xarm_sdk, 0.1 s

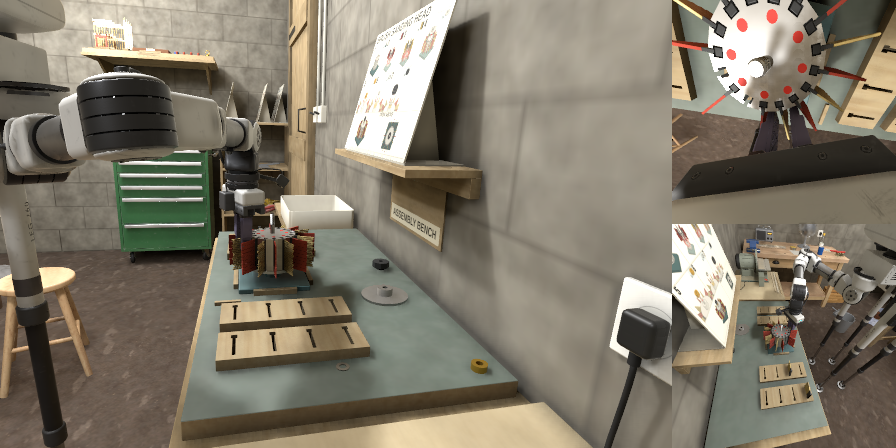R 580 84 124, -1 1 -100, 45 -89 -1, 17. Base. Camera 632 -762 377, 17 96 -24, 99 -16 3
arm.set_servo_cartesian([580.0, 84.1, 123.9, -179.5, 0.2, 26.5])
arm.set_gripper_position(131)
base.move(0.0, 0.0, 0.0)

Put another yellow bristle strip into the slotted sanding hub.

arm.set_servo_cartesian([581.1, 84.3, 126.9, -179.5, 0.3, 26.5])
base.move(-0.1, 0.0, 0.0)
